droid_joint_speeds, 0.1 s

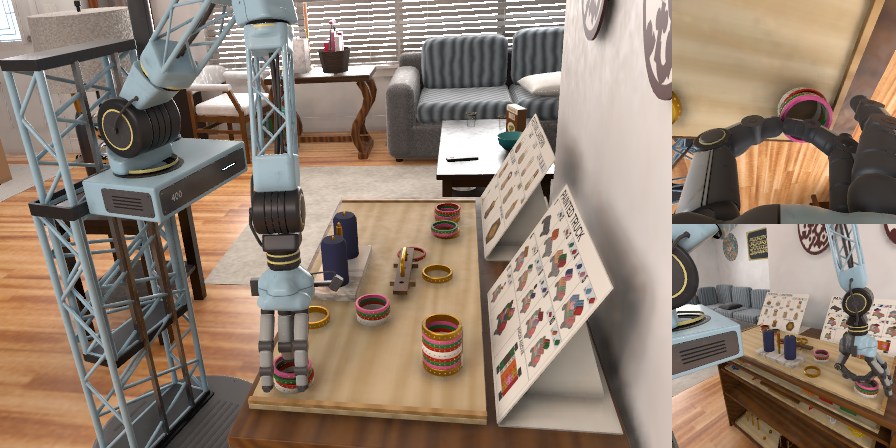R joints 5 43 -21 127 51 12 1, 532 -230 52, 5 -12 -99, 33 -93 13, 0, tips 0 -13 158, 30 95 176, 0 7 160, -30 94 176. Torso joints 574. Base. Camera 1045 -1046 723, -41 82 -40, 91 41 -7

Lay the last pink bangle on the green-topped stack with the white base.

[0.01, 0.01, 0.01, -0.01, 0.00, 0.00, 0.00, 1.00, 0.000, -0.050, 0.030, 0.000, 0.000, 0.000, 0.000, 0.070, 0.040, 0.000, 0.000, 0.000, 0.000, 0.000, 0.000, 0.00]
